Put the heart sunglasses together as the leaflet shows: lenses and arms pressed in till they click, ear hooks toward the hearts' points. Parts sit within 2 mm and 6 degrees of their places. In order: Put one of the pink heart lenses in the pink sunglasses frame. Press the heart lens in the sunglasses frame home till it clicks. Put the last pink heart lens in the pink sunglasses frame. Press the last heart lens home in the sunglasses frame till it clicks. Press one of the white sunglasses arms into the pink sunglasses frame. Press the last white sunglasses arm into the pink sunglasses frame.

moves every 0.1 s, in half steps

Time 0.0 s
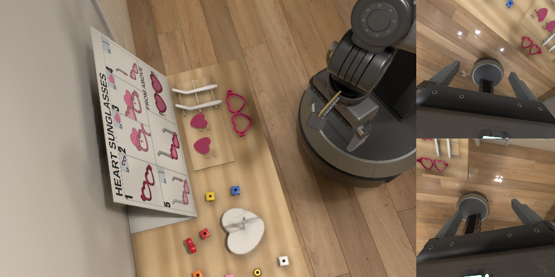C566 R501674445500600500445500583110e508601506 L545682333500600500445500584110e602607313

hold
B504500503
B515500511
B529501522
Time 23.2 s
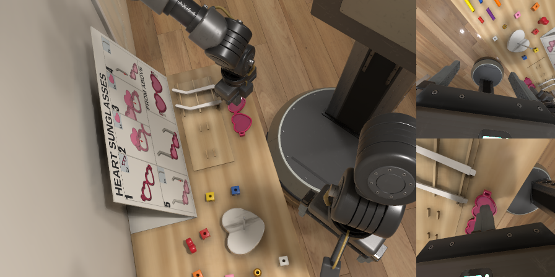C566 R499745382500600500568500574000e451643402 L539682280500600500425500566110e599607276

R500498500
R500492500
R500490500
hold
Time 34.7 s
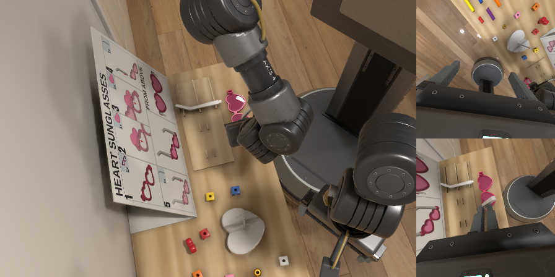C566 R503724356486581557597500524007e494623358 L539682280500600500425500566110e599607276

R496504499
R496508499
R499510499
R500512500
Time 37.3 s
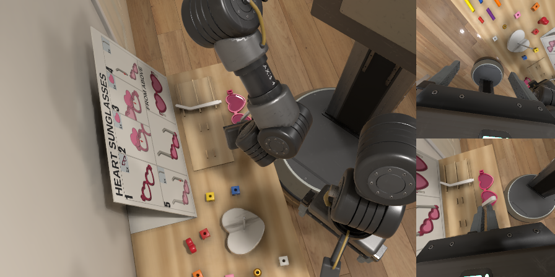C566 R503725355486581557597500523007e495625358 L539682280500600500425500566110e599607276

R500506503
R500508503
R500512503
R499514501
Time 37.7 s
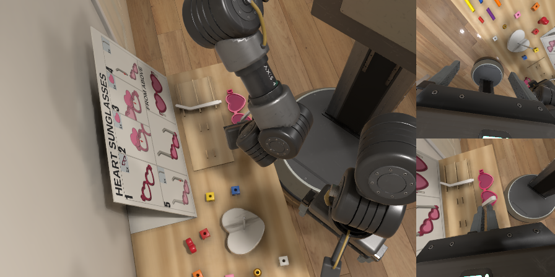C566 R503726355486581557597501523007e495625358 L539682280500600500425500566110e599607276

R499516501
R499518501
R497502500
R499502501
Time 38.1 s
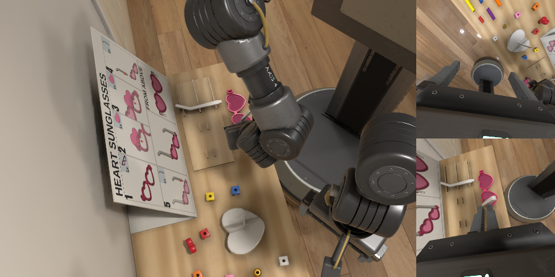C566 R503725355486581557597500524007e495626357 L539682280500600500425500566110e599607276

hold
hold
hold
hold
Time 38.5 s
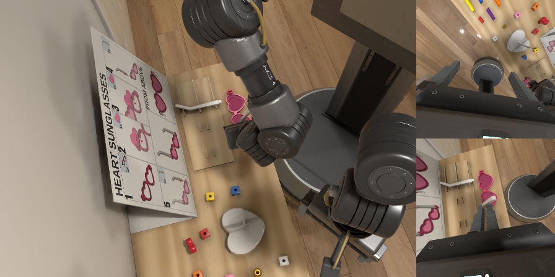C566 R503725355486581557597500523007e495625358 L539682280500600500425500566110e599607276

hold
R499506501
R500508503499498499500
R500510503
R499512501
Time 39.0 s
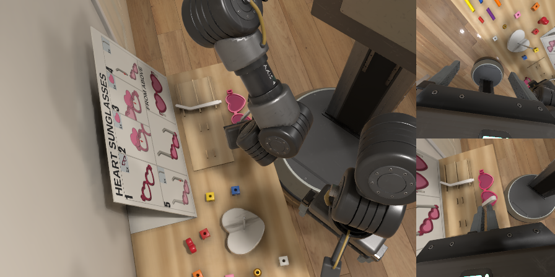C566 R503726355485581557597501524007e494625358 L539682280500600500425500566110e599607276

R499516501
R500514500
R500504500
hold
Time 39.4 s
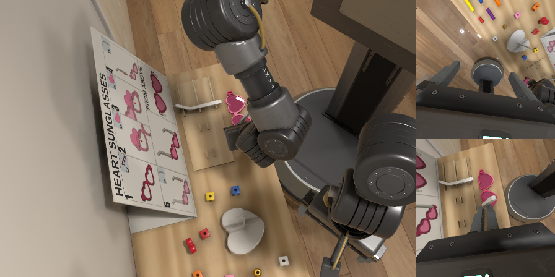C566 R503727355486581557597500524007e494627357 L539682280500600500425500566110e599607276

hold
hold
R500502500499502499517
R501498501
R501498501499502499500
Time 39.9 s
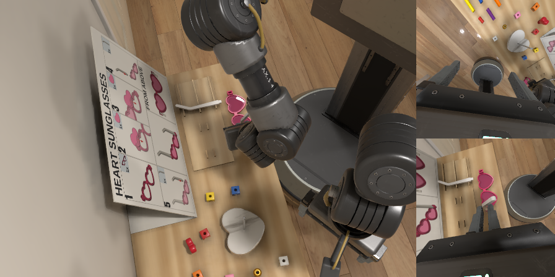C566 R503727356487581557597500523018e494627358 L539682280500600500425500566110e599607276

R500498500500500497500
R500496492498492493500
R499492483495480485500
R496490469486462474500
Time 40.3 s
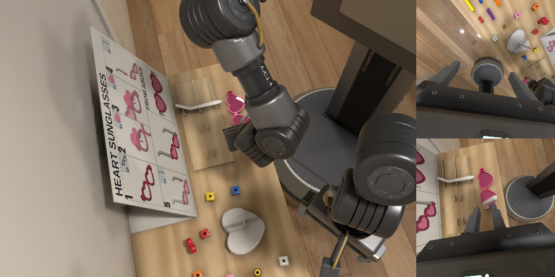C566 R503726354488583555595495529024e494625358 L539682280500600500425500566110e599607276

R489490462477446463500
R479494467473434459500e438474549
R468500481469430460500e411492567
R454508506467426465500e395500588
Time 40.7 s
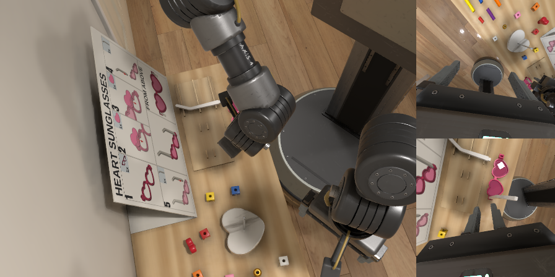C566 R499725348492593535571481568024e483621367 L539682280500600500425500566110e599607276

R443512529466424469500e390502608
R434516554466422474500e385514631
R431518572468424481500e389524648
R429524586474430487500e400544656
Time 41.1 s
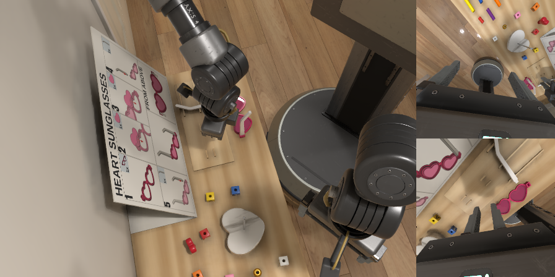C566 R486728357498600509522491597024e460623392 L539682280500600500425500566110e599607276

R433526590481438491500e417554655
R441528584488448495500e443554633
R453526571496456499500e466538599
R469520548500472500500
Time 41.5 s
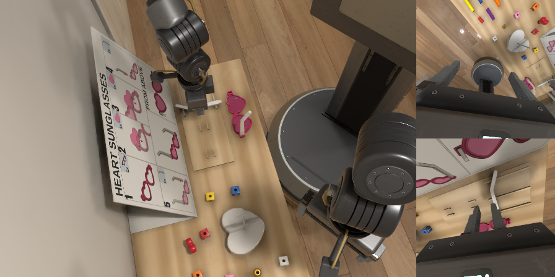C566 R474734374501600499484501599024e447633419 L539682280500600500425500566110e599607276

R483516528501486501500
R492510512500494500500
hold
hold
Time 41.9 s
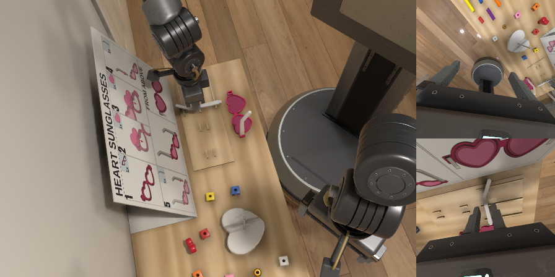C566 R472736377501600499477501597024e446635424 L539682280500600500425500566110e599607276

hold
hold
hold
R500508500
R500518500
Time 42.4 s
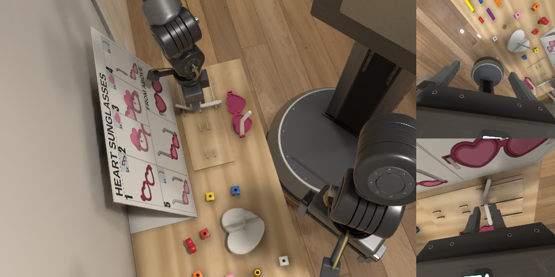C566 R472736377501600499477501597024e446635423 L539682280500600500425500566110e599607276

R500528500
R500532500
R499526499
R500516500
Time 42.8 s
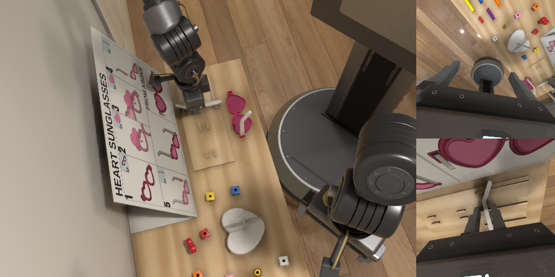C566 R472742377501600500477501597024e446639422 L539682280500600500425500566110e599607276

hold
R501502501
hold
hold
R500502500500500500476
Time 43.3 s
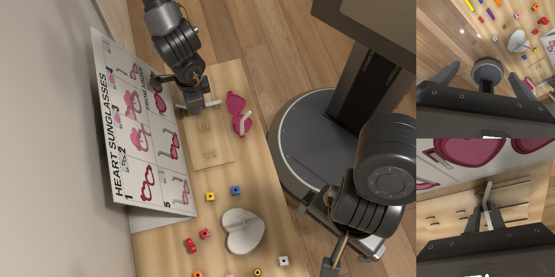C566 R472743377501600499477501597024e446640422 L539682280500600500425500566110e599607276

hold
hold
hold
hold
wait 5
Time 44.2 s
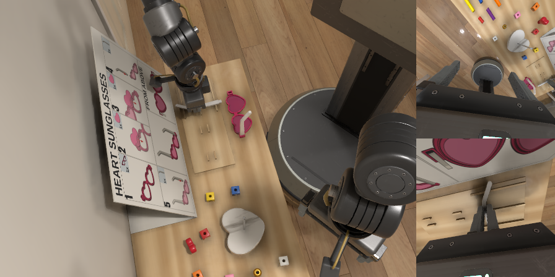C566 R472743378501600500477501597008e446640422 L539682280500600500425500566110e599607276

R501492496500510500500
R504480493500526500500
R511466485500548500500
R519458474500566500500
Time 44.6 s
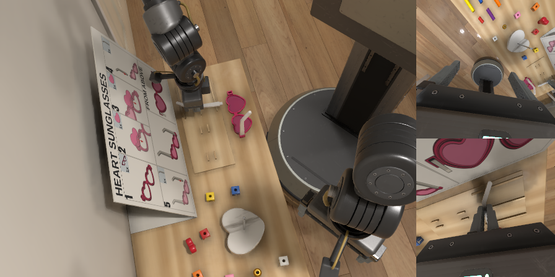C566 R472741377501600500489500599008e446638421 L539682280500600500425500566110e599607276

R528462463500578500500e510474466
R534478458501584499500e515482448
R541500453501584499500
R543520450499584499500
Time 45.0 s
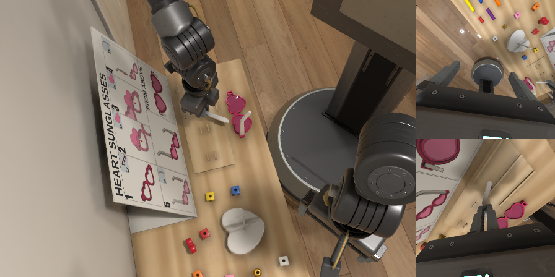C566 R479735368501600500549500587008e449635412 L539682280500600500425500566110e599607276

R538532459499570499500
R531536469499554499500
R522532479500538500500
R515524487500524500500
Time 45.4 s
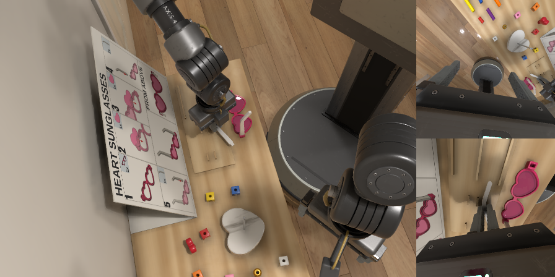C566 R486742361501600499580500560008e451641402 L539682280500600500425500566110e599607276

R508518491500514500500
R504516496500508500500
R501510499
R501506499
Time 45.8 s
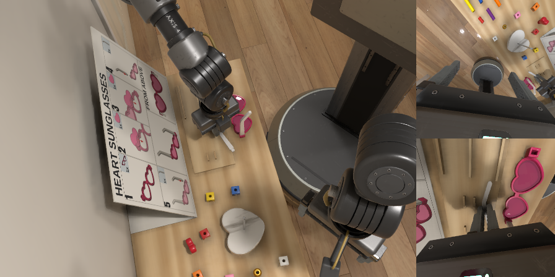C566 R487745360501600499584499554008e452644400 L539682280500600500425500566110e599607276

hold
hold
hold
R500500500500500500500
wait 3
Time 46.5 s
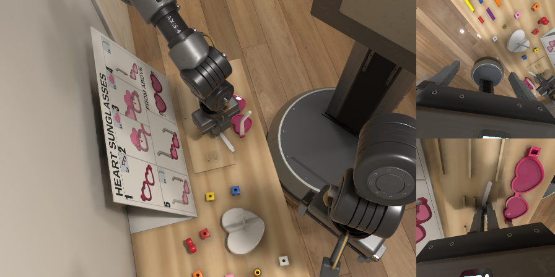C566 R487745360501600499584500554008e452644400 L539682280500600500425500566110e599607276

R500500500500500500514
R500500500500500500510
hold
hold
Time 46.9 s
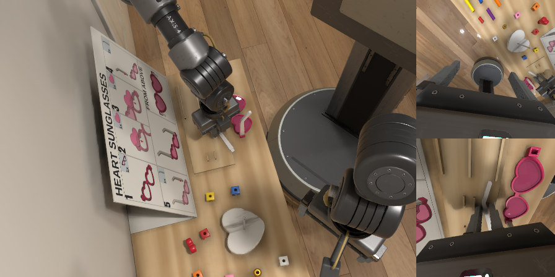C566 R487745360501600499584500554018e452644400 L539682280500600500425500566110e599607276

R500500500497500497500
R501500499487500491500
R503500500475500483500
R501498501464500475500
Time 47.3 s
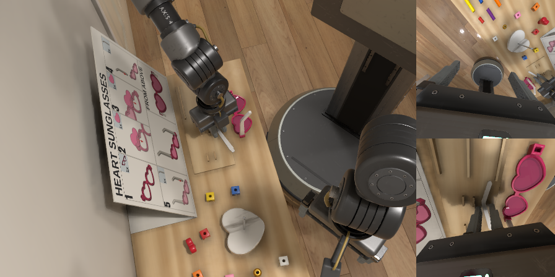C566 R487744359509599488584499554018e449646408 L539682280500600500425500566110e599607276

R500496503455500469500
R501496501451500468500
R500496500451500468500
R501496499451500468500
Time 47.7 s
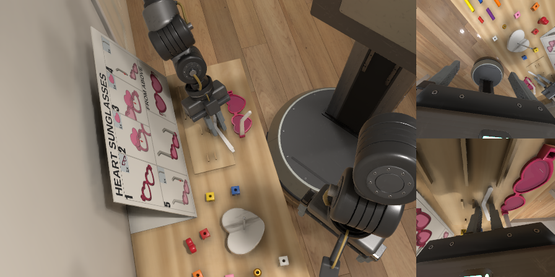C566 R487743359529585457584499555018e444656437 L539682280500600500425500566110e599607276

R500498500455500472500
R499498501465500479500
R497500500478500485500
hold
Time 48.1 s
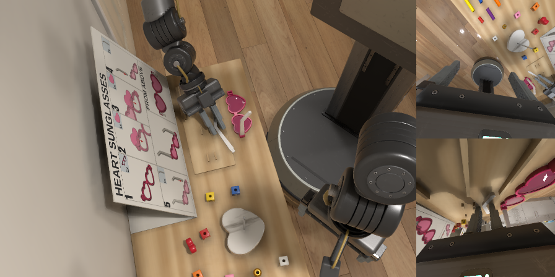C566 R487743359540570440583500555018e446663454 L539682280500600500425500566110e599607276

hold
hold
R501502501500500500500
R501502501500500500482
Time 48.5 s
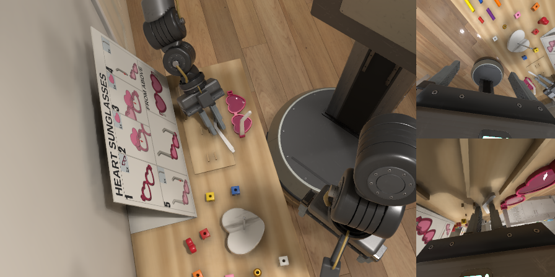C566 R487743359540569440584500555018e447664455 L539682280500600500425500566110e599607276

hold
R500502500500500500500
hold
hold
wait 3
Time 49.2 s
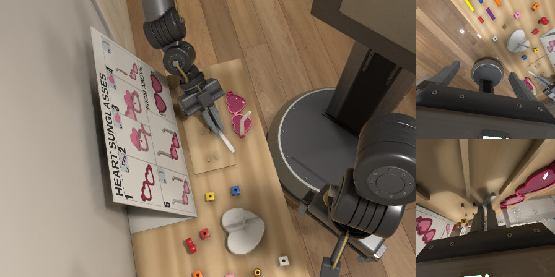C566 R487743359540569440584500555007e447664455 L539682280500600500425500566110e599607276

R501486501513500501500e494476483
R503470506527502503500e489454465
R504444517551506509500
R504430531573510515500
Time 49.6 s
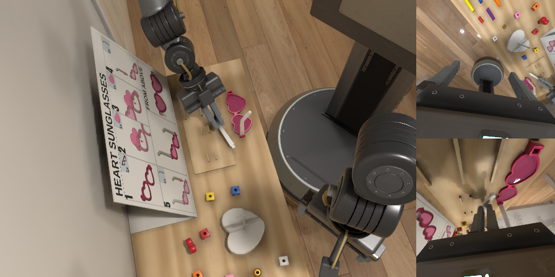C566 R488738361538579452585492553007e445656449 L539682280500600500425500566110e599608276

R505422542586514525500
R508430553590516529500e521372326
R511440562592516536500e543382314
R515452566591516540500e570394306
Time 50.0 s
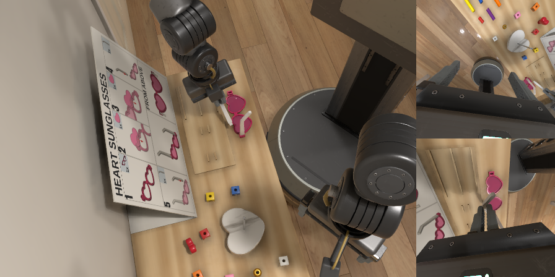C566 R489724371519598503592481535007e448632418 L539682280500600500425500566110e599607276

R521470568587514545500e601410299
R523482567583510546500e626434301
R522498556571502541500e623478328
R519510542556496530500e601520367
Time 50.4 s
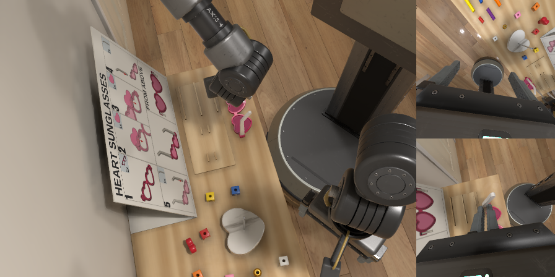C566 R494721385490581558598496521007e469620381 L539682280500600500425500566110e599607276

R511518526533494517500e559536421
R505520515517496508500e529530459
R502514507
R501508501
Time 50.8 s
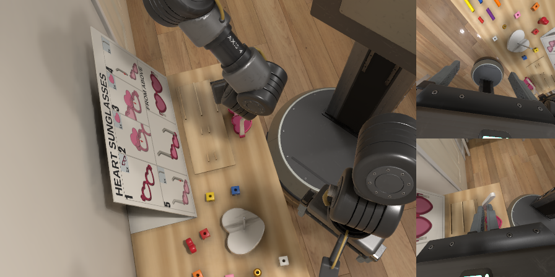C566 R495724388485573567597499523007e478626370 L539682280500600500425500566110e599607276

R501504501
R500502500
hold
hold
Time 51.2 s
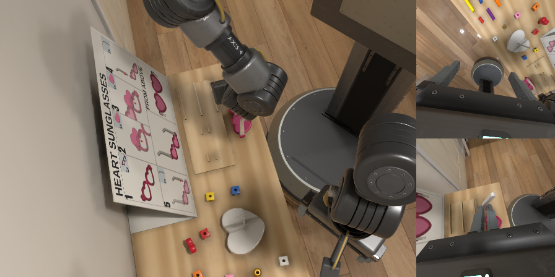C566 R495724387485573567597499523007e477626370 L539682280500600500425500566110e599607276

hold
hold
R500504500
R500506500
R500508500
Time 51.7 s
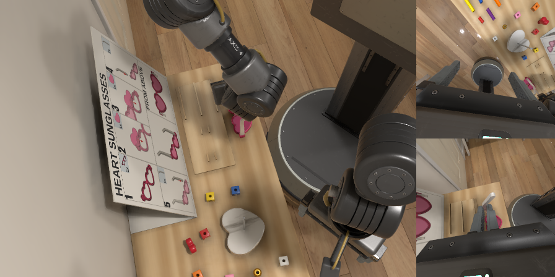C566 R495725387485573567597499523007e477627369 L539682280500600500425500566110e599607276

R500508500
R500508500
R501508501
R501508501
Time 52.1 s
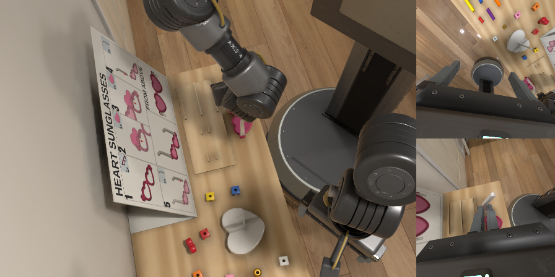C566 R495727387485573567597499523007e477628369 L539682280500600500425500566110e599607276

hold
R500504500
hold
hold
R500500500499502501540
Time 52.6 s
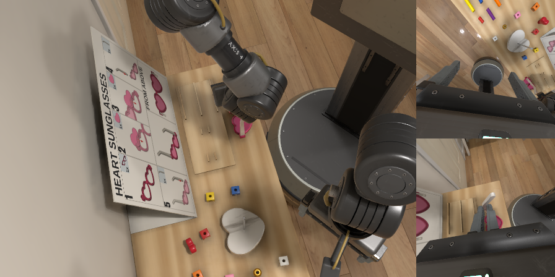C566 R495727387485572567597499523007e478629369 L539682280500600500425500566110e599607276

R500498500499502501540
R499498501499502501540
R500496500500500500536
R503490494
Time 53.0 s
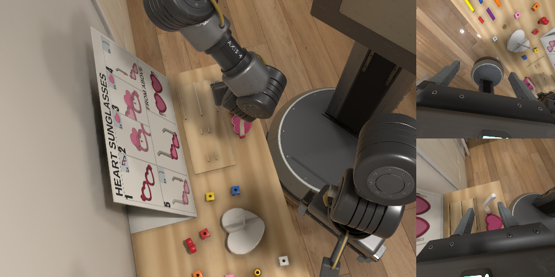C566 R495727388485573567598500522053e477628369 L539682280500600500425500566110e599607276

R505476483
R506452473e531444493
R509428467e545418495
R509412470
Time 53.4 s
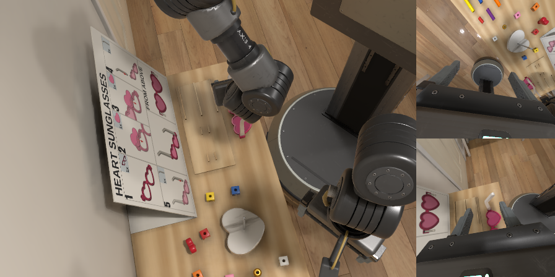C566 R496718383485573567597500523060e483619368 L539682280500600500425500566110e599607276

R509408476
R502414483e531426520
R502430489e540428515
R503450494e536446511
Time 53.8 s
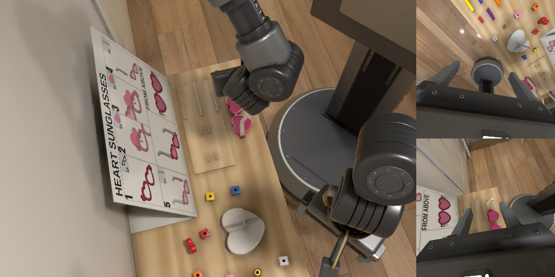C566 R497700379485573567597500523060e490603372 L539682280500600500425500566110e599607276

R503468497e520468508
Re507488504
R499496499
hold
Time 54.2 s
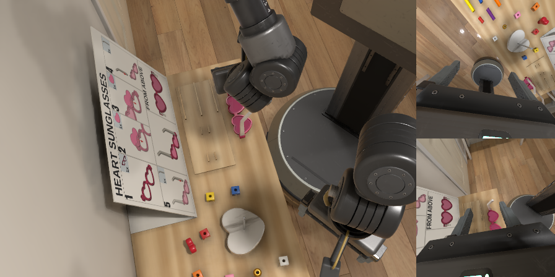C566 R497697378485573567597500522060e492599373 L539682280500600500425500566110e599607276

hold
hold
hold
hold
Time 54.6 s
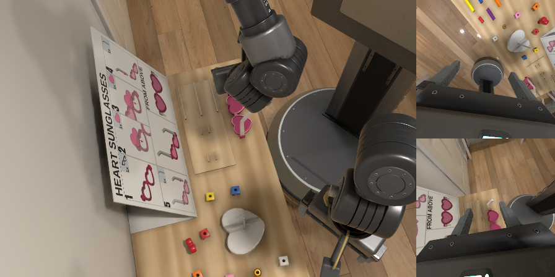C566 R498697378485573567597500522060e492599373 L539682280500600500425500566110e599607276

R499500501
hold
hold
hold
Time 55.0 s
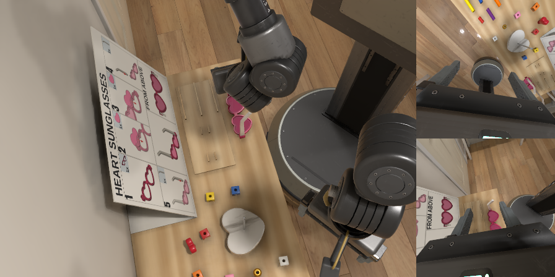C566 R497697378485573567597500522060e492599373 L539682280500600500425500566110e599607276

hold
hold
hold
hold
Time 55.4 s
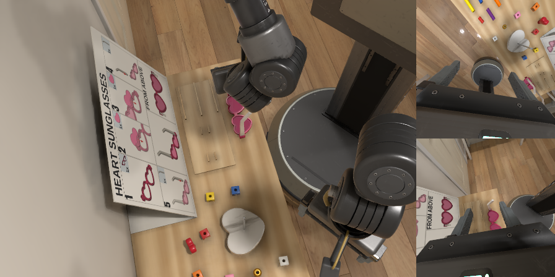C566 R497697378485573567597500522060e492599373 L539682280500600500425500566110e599607276

done
